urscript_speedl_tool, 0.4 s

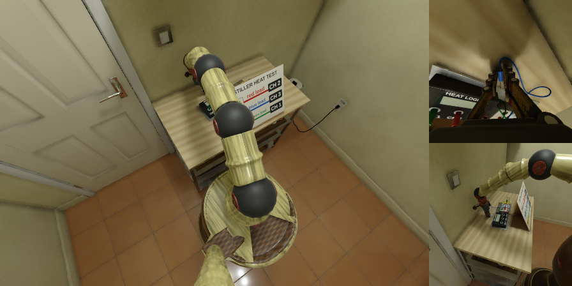R -46 934 857, 29 95 10, 22 -17 96, 13. Base. Camera 957, 0 90 44, 100 0 0

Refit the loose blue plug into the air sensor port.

speedl(in_tool([-0.014, 0.012, -0.055, 0.04, 0.02, -0.07]), a=5)
rq_move(254)
set_base([0.000, 0.000, 0.000])
